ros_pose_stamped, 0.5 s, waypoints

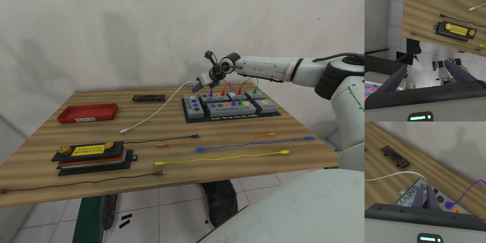R 685 -418 96, 69 10 -71, 15 -99 0, 12. L 411 326 287, 0 0 -100, 0 -100 0, 128. Base. Head -29 42. Camera 144 -40 440, 66 -36 -66, -48 -88 0
right_pose: {position: {x: 0.6847, y: -0.4176, z: 0.0957}, orientation: {x: -0.923, y: -0.071, z: -0.377, w: 0.027}}
right_gripper: {position: 0.0116}
left_pose: {position: {x: 0.4105, y: 0.3258, z: 0.2865}, orientation: {x: -1.000, y: 0.000, z: 0.000, w: 0.000}}
left_gripper: {position: 0.1280}
base: {forward: 0.0000, left: 0.0000, turn_left: 0.000}
head: {pan: -0.498, tilt: 0.726}

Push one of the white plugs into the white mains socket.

right_pose: {position: {x: 0.6920, y: -0.4179, z: 0.0799}, orientation: {x: -0.922, y: -0.069, z: -0.381, w: 0.027}}
right_gripper: {position: 0.0002}
left_pose: {position: {x: 0.4105, y: 0.3258, z: 0.2864}, orientation: {x: -1.000, y: 0.000, z: 0.000, w: 0.000}}
base: {forward: 0.0001, left: 0.0000, turn_left: 0.000}
